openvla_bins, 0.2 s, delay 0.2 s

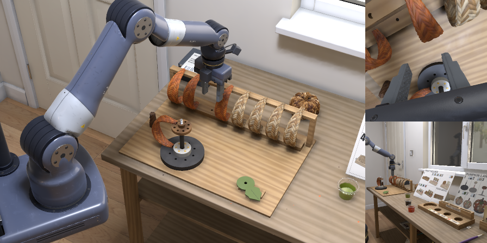R 93 -87 1870, 2 73 68, 75 44 -49, 47. Base. Camera 2115, -2 -73 -68

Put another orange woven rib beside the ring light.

131 127 128 128 125 126 109 128 128 128
